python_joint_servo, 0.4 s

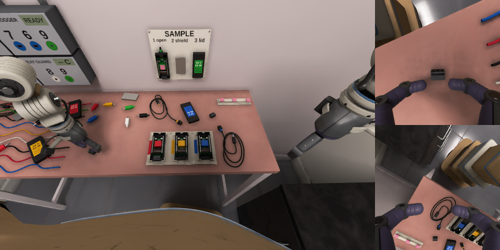R joints 134 35 -111 131 -71 30 55, 291 -232 207, 0 0 -100, -64 77 0, 42, tips 0 -30 131, 0 29 131. L joints 110 68 -129 122 -68 -4 42, 282 409 26, 0 0 -100, 16 99 0, 32, tips 0 25 130, 0 -24 131. Torso joints 604. Base. Head 9 54. Camera 88 13 527, 58 9 -81, 16 -99 0
right.servo_j([2.333, 0.613, -1.934, 2.293, -1.235, 0.518, 0.961])
right.gripper.move(0.042)
right.move_thumb(0.000, -0.030, 0.131)
right.move_index(0.000, 0.029, 0.131)
left.servo_j([1.923, 1.180, -2.258, 2.133, -1.192, -0.077, 0.727])
left.gripper.move(0.032)
left.move_thumb(0.000, 0.025, 0.130)
left.move_index(0.000, -0.024, 0.131)
torso.move(0.604)
base.move(0.000, 0.000, 0.000)
head.move(0.156, 0.942)

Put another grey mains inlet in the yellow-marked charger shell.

left.servo_j([1.810, 1.181, -2.194, 2.100, -1.172, -0.121, 0.701])
left.gripper.move(0.033)
